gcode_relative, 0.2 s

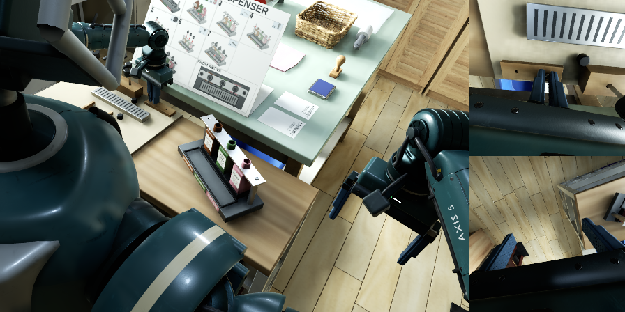R 358 -341 1080, 0 0 -100, 1 100 0, 110. L 586 364 835, 1 -1 -100, 4 100 -1, 8. Base. Camera -88 -310 1536, 64 34 -69, 59 -79 16

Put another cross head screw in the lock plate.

T2 G91 G1 X-0.1 Y-0.1 Z1.9 A0.0 B0.0 C0.0 S5.1
